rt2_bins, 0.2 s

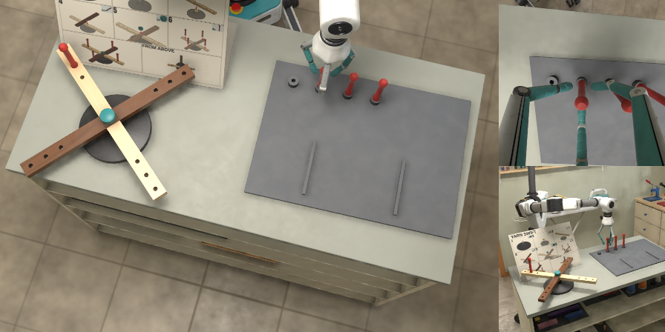R 649 -92 80, 0 0 -100, 93 37 0, 37, tips 0 -26 200, 22 13 199, -21 12 199. Base. Camera 1131 -543 1422, -26 13 -96, 47 88 -1

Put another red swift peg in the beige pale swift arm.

0 128 128 128 128 128 128 218 128 134 128 123 125 128 134 125 128 128 128 128
